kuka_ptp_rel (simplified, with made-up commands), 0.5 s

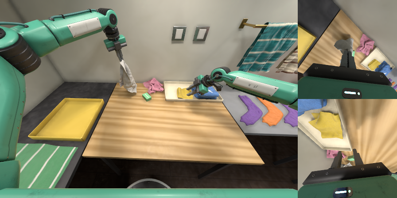R joints 94 59 -98 98 -79 52 128, 665 -272 907, 34 46 -82, -94 12 -32, 36. L joints 113 23 -105 58 109 -85 63, 778 179 1087, 19 -8 -98, 47 -87 16, 2. Torso joints 539. Base. Head 0 43. Camera 139 -1 1334, 73 0 -69, 0 -100 0

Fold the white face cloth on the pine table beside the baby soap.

R: PTP_REL {A1 -4.45, A2 2.07, A3 5.13, A4 -0.38, A5 19.97, A6 -2.28, A7 -11.18}
R: GRIP(42.1)
L: PTP_REL {A1 5.83, A2 2.14, A3 -1.42, A4 9.62, A5 4.49, A6 -3.38, A7 24.67}
L: GRIP(2.1)
